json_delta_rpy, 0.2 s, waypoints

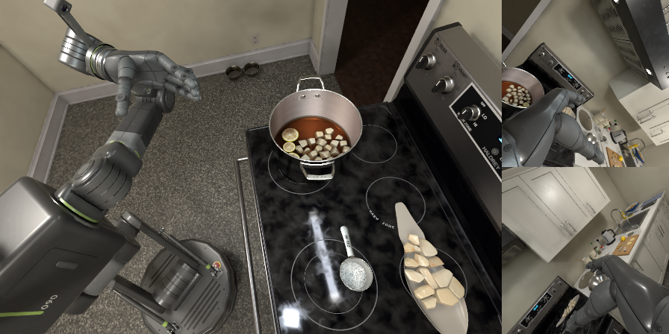R 325 -106 472, 34 92 -17, 94 -34 5, 96, tips 15 -12 123, 21 106 124, 4 106 125, -13 107 122, -28 104 102. L 167 396 494, 88 -48 -5, -47 -88 9, 96, tips 15 12 123, 21 -106 124, 4 -106 125, -13 -107 122, -28 -104 102. Camera 498 275 780, -38 31 -87, 79 60 -14

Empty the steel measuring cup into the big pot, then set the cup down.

{"right": {"position": {"x": 0.3, "y": -0.3, "z": -0.2}}, "left": {"position": {"x": 0.4, "y": -0.2, "z": 0.4}}}
